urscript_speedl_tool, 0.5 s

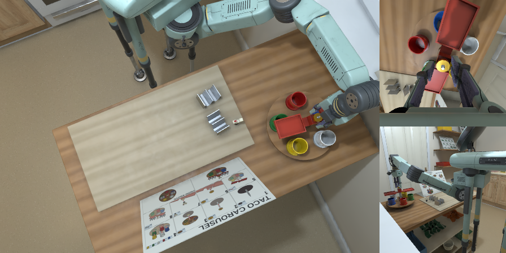R 433 922 193, -1 100 0, 57 1 -82, 38. Base. Camera 1120, 0 99 17, 100 0 0

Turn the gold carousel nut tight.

speedl(in_tool([0.000, 0.000, -0.001, 0.00, 0.01, -1.17]), a=5)
rq_move(204)
set_base([0.000, 0.000, 0.000])
